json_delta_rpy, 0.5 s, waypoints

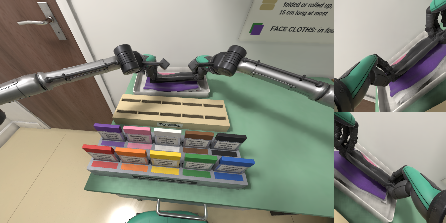R 666 -126 864, 26 10 -96, 95 17 28, 0, tips 16 43 122, 21 57 125, 4 56 124, -12 61 121, -27 55 109. L 674 61 864, 26 -10 -96, -94 18 -28, 0, tips 15 -41 124, 21 -55 126, 4 -55 125, -13 -49 121, -28 -51 109. Base. Head 0 38. Camera 175 0 1217, 64 0 -77, 0 -100 0

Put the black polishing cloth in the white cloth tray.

{"right": {"position": {"x": -4.7, "y": -0.4, "z": -4.5}, "rotation": {"roll": 0.0, "pitch": 0.0, "yaw": -0.1}, "thumb": {"thumb_x": 0.9, "thumb_y": 10.3, "thumb_z": -4.0}, "index": {"index_x": -1.0, "index_y": -7.9, "index_z": -2.8}, "middle": {"middle_x": -0.1, "middle_y": -2.1, "middle_z": -1.0}, "ring": {"ring_x": 0.0, "ring_y": -1.0, "ring_z": 0.0}, "little": {"little_x": 0.0, "little_y": 2.0, "little_z": 0.0}}, "left": {"position": {"x": -4.1, "y": 1.2, "z": -5.0}, "thumb": {"thumb_x": 0.0, "thumb_y": -6.0, "thumb_z": -3.0}, "index": {"index_x": -0.8, "index_y": 5.1, "index_z": -2.0}, "middle": {"middle_x": 0.0, "middle_y": 1.1, "middle_z": -1.0}, "ring": {"ring_x": 0.0, "ring_y": -3.0, "ring_z": 0.0}, "little": {"little_x": 0.0, "little_y": -3.0, "little_z": 0.0}}, "base": {"forward": 0.0, "left": 0.1, "turn_left": 0.0}}
